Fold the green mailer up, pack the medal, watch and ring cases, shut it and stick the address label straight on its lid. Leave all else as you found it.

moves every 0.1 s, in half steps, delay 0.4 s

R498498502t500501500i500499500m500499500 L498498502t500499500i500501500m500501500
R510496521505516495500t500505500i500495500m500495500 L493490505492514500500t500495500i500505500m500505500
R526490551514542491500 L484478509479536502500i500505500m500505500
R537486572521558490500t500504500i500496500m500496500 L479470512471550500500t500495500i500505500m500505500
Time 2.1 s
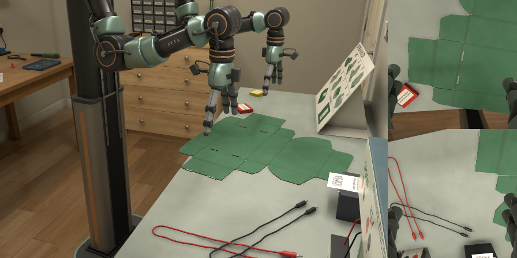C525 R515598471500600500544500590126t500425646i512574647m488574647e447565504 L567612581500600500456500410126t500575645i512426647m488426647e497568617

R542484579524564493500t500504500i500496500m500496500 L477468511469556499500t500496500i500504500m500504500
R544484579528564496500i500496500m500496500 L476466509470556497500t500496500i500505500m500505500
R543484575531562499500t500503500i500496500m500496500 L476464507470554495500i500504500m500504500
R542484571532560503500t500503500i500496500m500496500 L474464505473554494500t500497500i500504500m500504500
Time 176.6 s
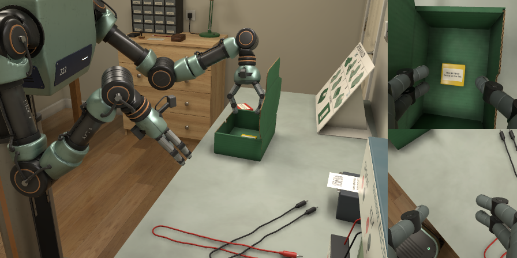C525 R487617464551581530551499414060t500461645i512538647m488538647e402627453 L543625555500594465406513533059t500538646i512462647m488462646e469601582

R517524377497534522500 L506500565506442510500
R513518374496538520500 L505500569506442510500
R509516377496538518500t500499500 L506500567506442510500
R508518373496540518500t500501500 L505500571506440510500
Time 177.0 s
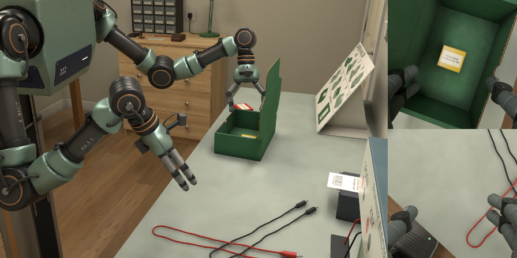C525 R490624446542588522537505407097t500442646i512557647m488557648e403622431 L544626565504595468400505504089t500554646i512448647m488448647e469601588

R505522376497540516500 L503502568505442507500
R499524373495542513500 L503502570505440505500
R495522376495542511500 L503502568505442505500
R493522374496544509500 L503502570505440505500
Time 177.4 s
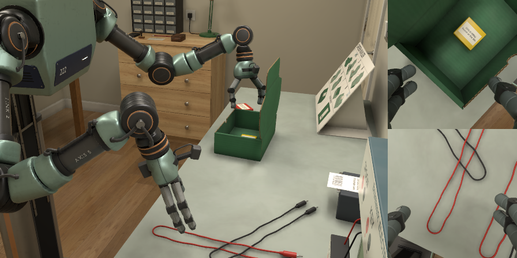C525 R493629415531595508505507400109t500436646i512562647m488562646e403607405 L547626582510597477410498456093t500556646i512446647m488446647e467600597

R490518377494544507500 L503502570503442503500
R485514374495548505500 L501502572504440501500
R480510377495548503500 L501506572502440500500
R476504376495548503500 L499510571502440498500
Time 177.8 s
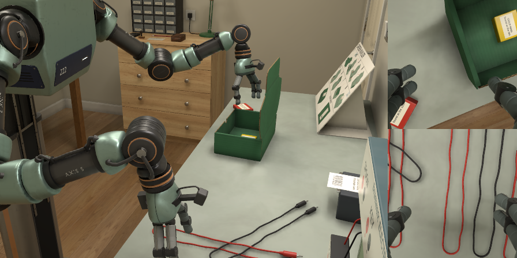C525 R492635387523597498473504404108t500437646i512562647m488562646e402599397 L548627597514598486439497421093t500556646i512446647m488446647e465598605

R472498375496550501500 L500514574503440497500
R469494379496550499500 L501520572503442497500
R466492376496552499500 L498526573503440497500
R463490379497552497500 L496528573503442495500
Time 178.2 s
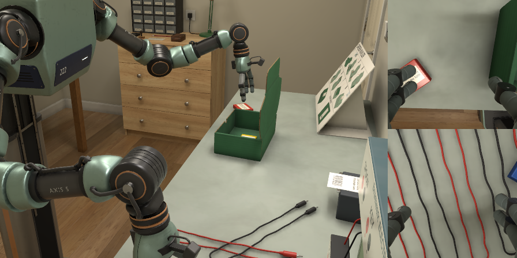C525 R488638358516598488440500420108t500437646i512562647m488562646e404593393 L549629613518598495480499402093t500556646i512446647m488446647e463596612

R470490413498538498500 L497520553501458494500
R485494466498516500500 L497506524500482498500
hold
R500498502
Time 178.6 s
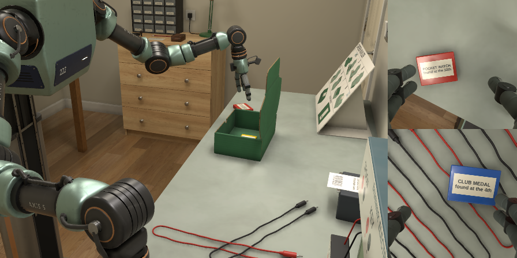C525 R480636331511598481414500449108t500437646i512562647m488562646e410586390 L550635629521598506525500403093t500556646i512446647m488446647e460595617

hold
Rm500499500 L498500500t500498500m500501500
R497522503t500502500i500499500m500498500 L500524500t500496500i500501500m500502500
R495560503t500507501i500495501m500494501 L500560500t500492500i500505500m500506500
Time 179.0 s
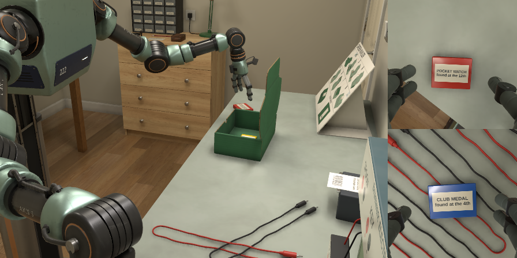C525 R478636326510597480410500456108t500437646i512562647m488562646e412584389 L550636632521598507533500405093t500556646i512446647m488446647e460595617

R496574501t500504500i500496500m500496500 L498572500t500500499i500501500m500501500
R498560502t500501500i500499500m500498500 L498560500500498498500t500497500i500504500m500504500
R498534502t500505500i500496500m500495500 L498536500t500501500i500502500m500501500
R498510502t500499500i500500499m500499500 L498512502t500498500i500503500m500504500
Rt500505501i500495501m500495501 Lt500492500i500508500m500508500
